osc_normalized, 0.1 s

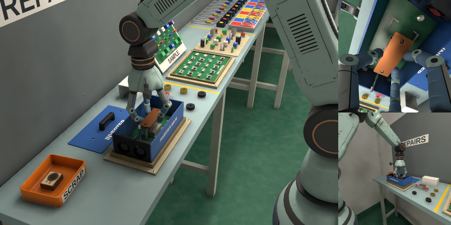R 416 -33 70, -8 1 -100, 100 0 -8, 39, tips 0 -32 146, 21 15 145, -21 14 145. Base. Camera 48 700 613, 33 -77 -54, -92 -39 0

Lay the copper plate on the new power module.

[0.000, 0.000, -0.011, 0.000, 0.000, 0.000, 0.66, 0.000, 0.000, 0.000, 0.000, 0.000, 0.000, 0.000, 0.000, 0.000, 0.000, 0.000, 0.000]
